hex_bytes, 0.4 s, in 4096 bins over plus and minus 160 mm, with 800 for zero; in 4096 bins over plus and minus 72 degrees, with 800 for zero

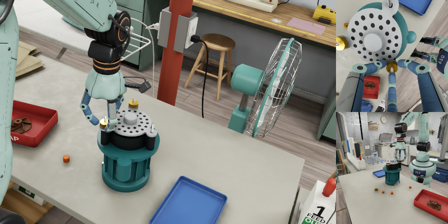R -89 520 664, 0 100 1, -55 1 -83, 30, tips 0 -23 147, 20 11 147, -19 12 146. Base. Camera 733, 8 58 81, 99 -13 0

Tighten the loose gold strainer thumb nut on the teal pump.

8008008007FD8007FACEB80082B8007EA7ED80181A7ED800800800800
